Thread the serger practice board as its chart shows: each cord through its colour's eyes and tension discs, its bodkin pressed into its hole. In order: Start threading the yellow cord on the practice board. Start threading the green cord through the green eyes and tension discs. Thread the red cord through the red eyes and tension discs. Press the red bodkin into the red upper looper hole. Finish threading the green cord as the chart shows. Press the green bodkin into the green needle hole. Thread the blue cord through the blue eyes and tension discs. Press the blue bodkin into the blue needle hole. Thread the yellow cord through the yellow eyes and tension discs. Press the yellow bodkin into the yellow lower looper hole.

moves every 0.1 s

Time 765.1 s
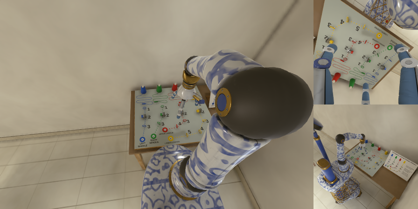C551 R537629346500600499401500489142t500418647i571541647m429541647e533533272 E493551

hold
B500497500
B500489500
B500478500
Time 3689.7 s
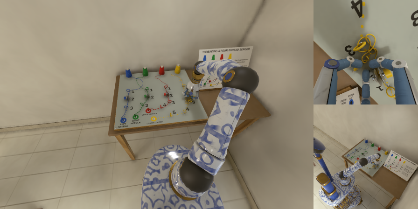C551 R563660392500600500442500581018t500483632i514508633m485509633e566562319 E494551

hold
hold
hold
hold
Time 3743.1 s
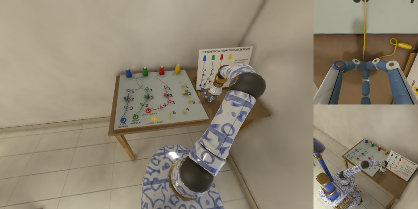C551 R599664386500600499539501592000t500495634i506504635m493504633e574567318 E494551

hold
hold
hold
hold
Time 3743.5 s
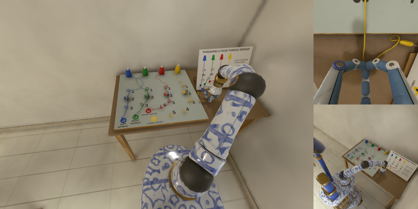C551 R599664386500600499539501592000t500495634i506504635m493504633e574567318 E494551

hold
hold
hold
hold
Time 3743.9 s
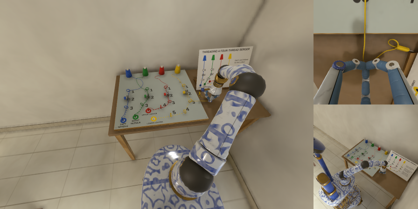C551 R599664386500600499539501592000t500495634i506504635m493504633e574567318 E494551

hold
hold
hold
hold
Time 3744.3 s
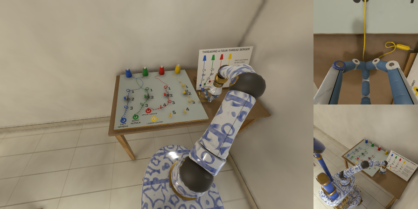C551 R599664386500600499539501592000t500495634i506504635m493504633e574567318 E494551

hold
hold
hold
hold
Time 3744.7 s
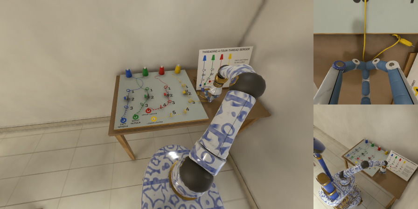C551 R599664386500600499539501592000t500495634i506504635m493504633e574567318 E494551

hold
R501499498
R501499496
R501500496
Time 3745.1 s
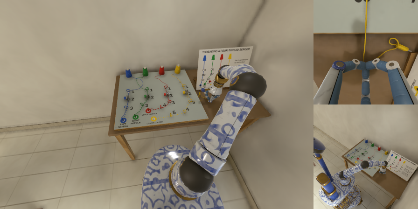C551 R599664386500600499539501592000t500495634i506504635m493504633e574566317 E494551

R501500496
R501500495
R501500494
R502500495
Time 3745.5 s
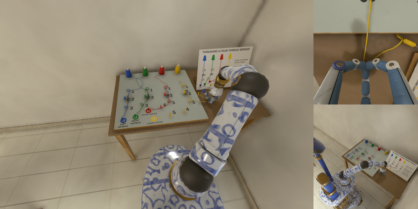C551 R600664384500600499539501592000t500495634i506504635m493504633e574565316 E494551

R502499495
R501499494
R500500494
R501500495
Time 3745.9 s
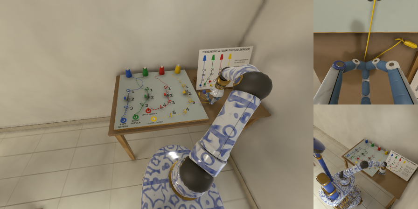C551 R600664381500600499539501592000t500495634i506504635m493504633e574564314 E494551

R501500495
R501500494
R501500494
R500499495
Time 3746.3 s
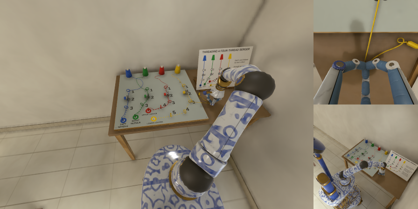C551 R601664379500600499539501592000t500495634i506504635m493504633e575562313 E494551

R500499495
R500500494
R500500494
R499500495
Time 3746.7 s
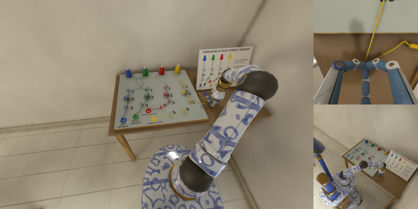C551 R601664376500600499539501592000t500495634i506504635m493504633e574561311 E494551

R499500495
R500500494
R500500494
R499499494
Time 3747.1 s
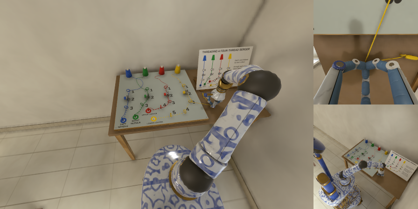C551 R600664374500600499539501592000t500495634i506504635m493504633e574560310 E494551

R499499495
R499500495
R499500495
R499500494
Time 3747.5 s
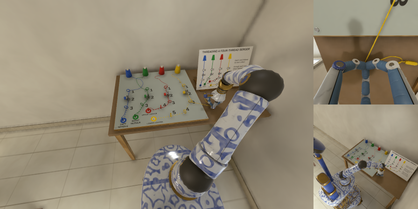C551 R600664372500600499539501592000t500495634i506504635m493504633e574558308 E494551

R498500494
R498499495
R498499495
R498500495
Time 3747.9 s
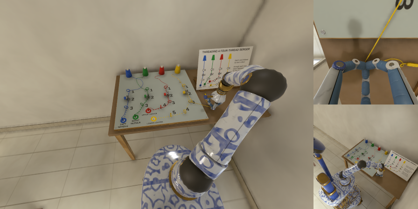C551 R599664369500600499539501592000t500495634i506504635m493504633e573557307 E494551

R499500495
R499500495
R498500494
R498500495
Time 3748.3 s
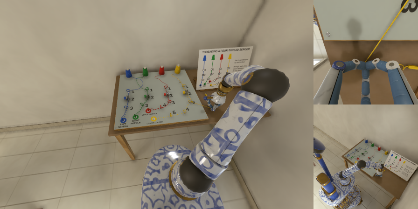C551 R598664367500600499539501592000t500495634i506504635m493504633e572555306 E494551

R499499496
R499500497
R499500497
hold
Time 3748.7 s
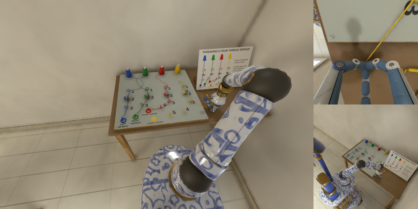C551 R598664365500600499539501592000t500495634i506504635m493504633e572554305 E494551

hold
hold
hold
hold
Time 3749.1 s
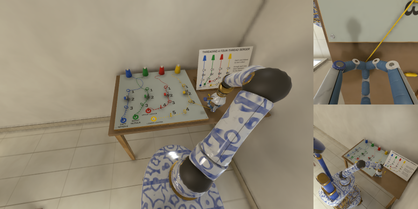C551 R598664365500600499539501592000t500495634i506504635m493504633e572554305 E494551

hold
hold
hold
hold
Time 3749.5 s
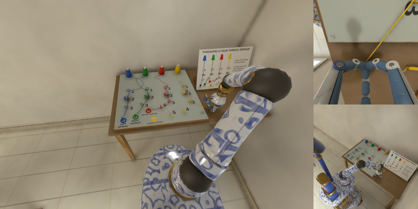C551 R598664365500600499539501592000t500495634i506504635m493504633e572554305 E494551

hold
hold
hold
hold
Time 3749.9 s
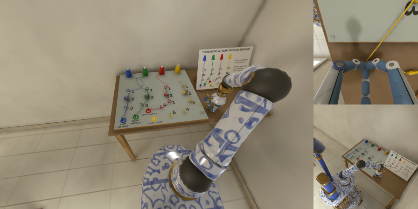C551 R598664365500600499539501592000t500495634i506504635m493504633e572554305 E494551

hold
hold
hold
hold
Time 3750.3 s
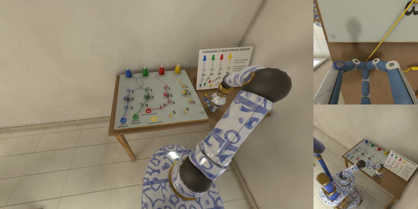C551 R598664365500600499539501592000t500495634i506504635m493504633e572554305 E494551

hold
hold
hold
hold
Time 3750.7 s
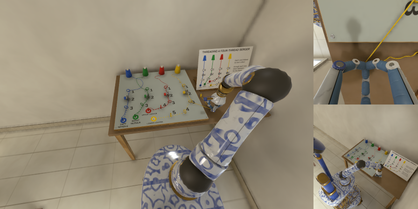C551 R598664365500600499539501592000t500495634i506504635m493504633e572554305 E494551

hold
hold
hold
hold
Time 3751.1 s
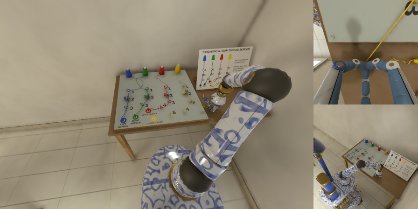C551 R598664365500600499539501592000t500495634i506504635m493504633e572554305 E494551

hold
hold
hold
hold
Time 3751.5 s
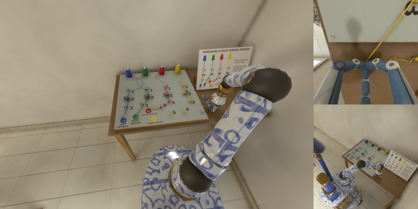C551 R598664365500600499539501592000t500495634i506504635m493504633e572554305 E494551

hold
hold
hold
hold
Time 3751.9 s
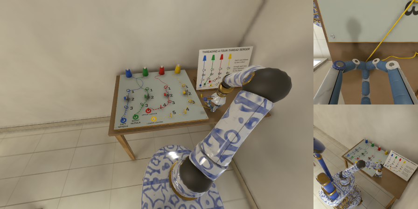C551 R598664365500600499539501592000t500495634i506504635m493504633e572554305 E494551

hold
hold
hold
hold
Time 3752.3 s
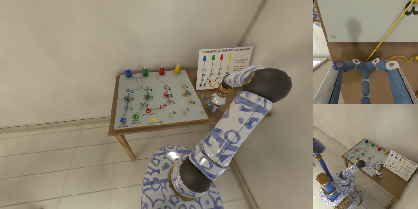C551 R598664365500600499539501592000t500495634i506504635m493504633e572554305 E494551

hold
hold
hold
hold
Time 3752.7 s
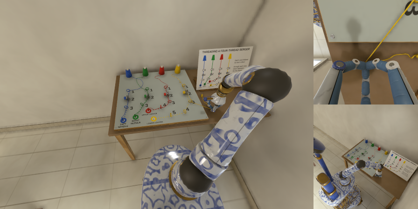C551 R598664365500600499539501592000t500495634i506504635m493504633e572554305 E494551

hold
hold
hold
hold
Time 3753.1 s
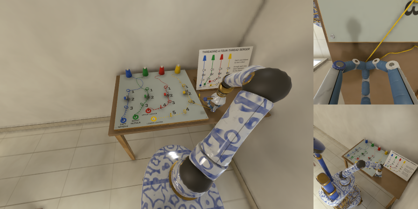C551 R598664365500600499539501592000t500495634i506504635m493504633e572554305 E494551

R499501502
R498502505
R497502507
R497502506
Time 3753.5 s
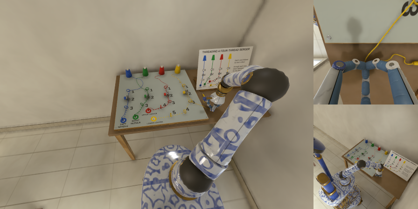C551 R597665367500600499539501592000t500495634i506504635m493504633e572555306 E494551

Rt500501497i496498495m502499497
R500500501t500494499i504502497m497502499
Rt500489499i508504498m493504500
Rt500490500i509505499m493504501
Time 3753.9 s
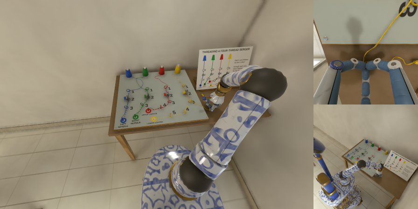C551 R597665368500600499539501592005t500489633i508505632m490506632e572556307 E494551

Rm495503501
Ri503502501
hold
hold
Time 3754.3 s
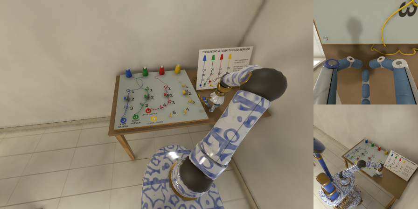C551 R597665368500600499539501592018t500483633i515509633m486508633e572556307 E494551

hold
R500499500
R500494502
R500488504
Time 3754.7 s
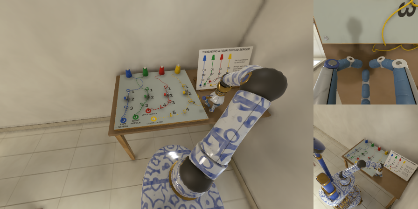C551 R597664368500600499539501592018t500483633i515509633m485508633e572555306 E494551

R500486505
R500487504
R500492502
R500497501
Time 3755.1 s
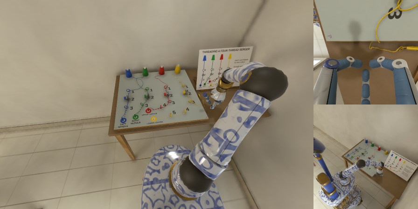C551 R597659370500600499539501592018t500483633i515509633m485508633e571554306 E494551

hold
hold
hold
hold
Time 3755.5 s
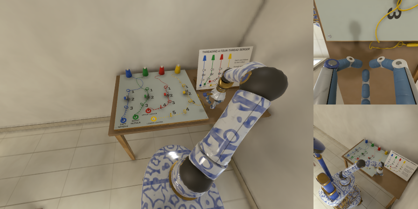C551 R597659370500600499539501592018t500483633i515509633m485508633e571554306 E494551

hold
hold
hold
hold
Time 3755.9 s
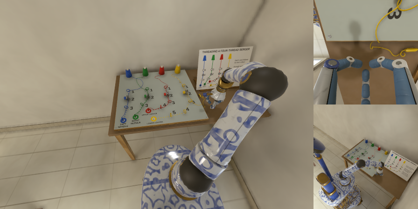C551 R597659370500600499539501592018t500483633i515509633m485508633e571554306 E494551

R496505516
R492509532
R490511539e503524526
R490511539
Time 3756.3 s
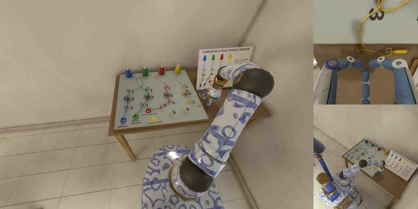C551 R594662381500600499539501592018t500483633i515509633m485508633e572561314 E494551

R490511537
R491510533
R495505519
hold
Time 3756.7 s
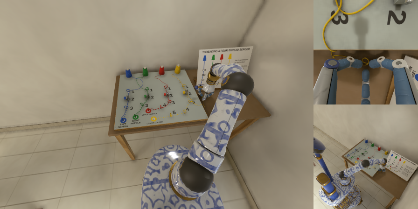C551 R591666394500600498539501592018t500483633i515509633m485508633e570571323 E494551

R500500501
hold
R500500500
hold
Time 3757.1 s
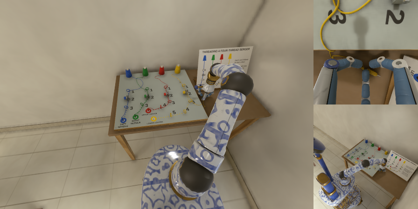C551 R591666395500600499539501592018t500483633i515509633m485508633e570571323 E494551

hold
hold
R500500508
R501501515
